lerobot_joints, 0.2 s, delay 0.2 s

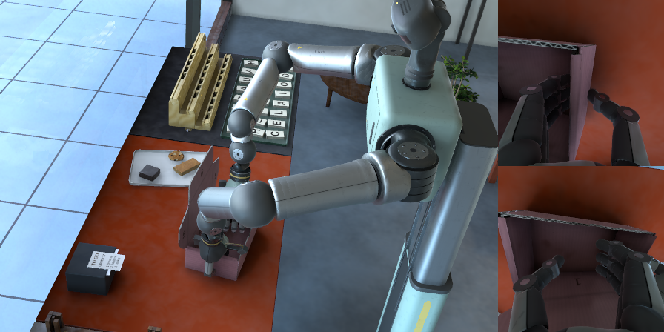R joints 79 26 -104 102 -60 -11 68, 462 -28 95, 1 23 -97, -8 97 23, 50, tips 0 -36 146, 23 31 147, 0 31 146, -23 31 146. L joints 86 26 -127 91 -39 4 56, 501 98 34, -3 -25 -97, 16 96 -25, 20, tips 0 18 143, 23 -20 146, 0 -20 146, -23 -20 146. Torso joints 897. Base. Camera 367 1333 1344, 4 -80 -60, -99 -11 8
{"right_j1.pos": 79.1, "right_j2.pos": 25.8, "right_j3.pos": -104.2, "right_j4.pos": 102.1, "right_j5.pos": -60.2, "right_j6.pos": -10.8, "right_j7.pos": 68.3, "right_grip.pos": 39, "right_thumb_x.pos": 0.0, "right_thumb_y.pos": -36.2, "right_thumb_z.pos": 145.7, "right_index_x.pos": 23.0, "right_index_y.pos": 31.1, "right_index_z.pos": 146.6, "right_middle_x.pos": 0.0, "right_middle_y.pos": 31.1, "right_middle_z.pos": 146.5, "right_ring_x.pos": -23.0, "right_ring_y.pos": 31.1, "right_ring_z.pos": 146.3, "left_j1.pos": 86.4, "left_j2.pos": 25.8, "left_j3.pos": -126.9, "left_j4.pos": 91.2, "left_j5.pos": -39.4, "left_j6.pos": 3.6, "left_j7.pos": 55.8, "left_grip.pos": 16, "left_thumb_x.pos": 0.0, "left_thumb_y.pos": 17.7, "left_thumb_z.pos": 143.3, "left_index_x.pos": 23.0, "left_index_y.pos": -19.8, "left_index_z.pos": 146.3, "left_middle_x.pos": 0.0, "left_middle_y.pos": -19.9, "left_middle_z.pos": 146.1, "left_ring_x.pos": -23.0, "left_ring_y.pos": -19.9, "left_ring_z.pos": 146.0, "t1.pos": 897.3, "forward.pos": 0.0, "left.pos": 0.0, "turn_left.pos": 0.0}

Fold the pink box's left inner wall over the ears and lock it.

{"right_j1.pos": 73.9, "right_j2.pos": 37.5, "right_j3.pos": -101.4, "right_j4.pos": 115.2, "right_j5.pos": -40.2, "right_j6.pos": -18.6, "right_j7.pos": 56.6, "right_grip.pos": 64, "right_thumb_x.pos": 0.0, "right_thumb_y.pos": -51.0, "right_thumb_z.pos": 145.1, "right_index_x.pos": 23.0, "right_index_y.pos": 49.2, "right_index_z.pos": 146.7, "right_middle_x.pos": 0.0, "right_middle_y.pos": 49.2, "right_middle_z.pos": 146.5, "right_ring_x.pos": -23.0, "right_ring_y.pos": 49.2, "right_ring_z.pos": 146.3, "left_j1.pos": 86.3, "left_j2.pos": 25.7, "left_j3.pos": -126.8, "left_j4.pos": 91.1, "left_j5.pos": -39.3, "left_j6.pos": 3.7, "left_j7.pos": 55.8, "left_grip.pos": 2, "left_thumb_x.pos": 0.0, "left_thumb_y.pos": -1.4, "left_thumb_z.pos": 135.3, "left_index_x.pos": 23.0, "left_index_y.pos": -6.6, "left_index_z.pos": 142.3, "left_middle_x.pos": 0.0, "left_middle_y.pos": -6.7, "left_middle_z.pos": 142.0, "left_ring_x.pos": -23.0, "left_ring_y.pos": -6.7, "left_ring_z.pos": 142.0, "t1.pos": 897.3, "forward.pos": -0.1, "left.pos": 0.1, "turn_left.pos": 0.0}
